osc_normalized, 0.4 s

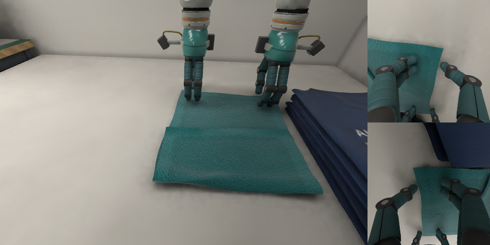R 579 -154 821, -4 1 -100, -100 0 4, 45, tips 0 -32 146, 12 31 146, -12 31 146. L 588 22 822, -4 -1 -100, 100 1 -4, 45, tips 0 32 146, 12 -30 147, -12 -31 147. Base. Head 6 40. Camera 193 9 1039, 76 8 -64, 10 -99 0

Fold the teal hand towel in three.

[0.001, -0.001, -0.034, 0.000, 0.000, 0.000, 0.27, 0.000, 0.000, 0.000, 0.000, 0.000, 0.000, 0.000, 0.000, 0.000, -0.002, -0.003, -0.037, 0.000, 0.000, 0.000, 0.28, 0.000, 0.000, 0.000, 0.000, 0.000, 0.000, 0.000, 0.000, 0.000, 0.000, 0.000, 0.000, 0.000, 0.000]
